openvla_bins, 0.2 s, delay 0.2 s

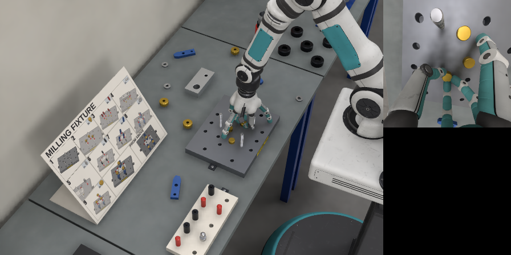R 182 -19 1929, 0 65 76, -40 -69 60, 16, tips 0 -16 145, 89 -29 145, 9 13 146, -9 13 146, -89 -29 145. Base. Camera 1497, -2 -65 -76

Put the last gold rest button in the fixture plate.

128 128 128 128 128 128 40 128 124 128 128 128 128 130 131 129 125 131 128 128 128 128 128 128 128
